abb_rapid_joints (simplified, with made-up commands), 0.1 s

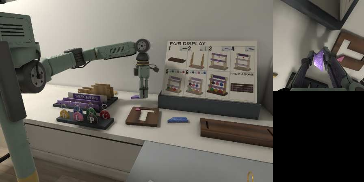R joints -22 93 81 98 84 99 -21, 680 -237 870, -3 -1 -100, -83 -56 3, 28. Torso joints 618. Base. Camera -95 -554 1148, 87 40 -30, 41 -91 -1
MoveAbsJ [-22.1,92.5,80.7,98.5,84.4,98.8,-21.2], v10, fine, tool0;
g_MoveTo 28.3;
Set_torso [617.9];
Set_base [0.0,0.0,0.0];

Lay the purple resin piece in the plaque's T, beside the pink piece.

MoveAbsJ [-19.4,91.8,79.9,102.8,83.5,99.1,-2.1], v300, fine, tool0;
g_MoveTo 22.2;
Set_base [-0.2,-0.2,0.0];
